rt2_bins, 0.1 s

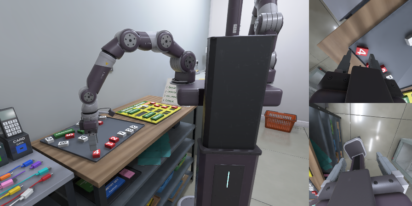R 291 -230 240, 0 0 -100, -21 -98 0, 94. L -198 584 65, 0 0 -100, 95 33 0, 53. Base. Camera -842 252 457, 95 9 -30, 9 -100 -2

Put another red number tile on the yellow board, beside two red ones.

0 128 128 128 128 128 128 0 128 128 129 128 128 128 110 128 128 128
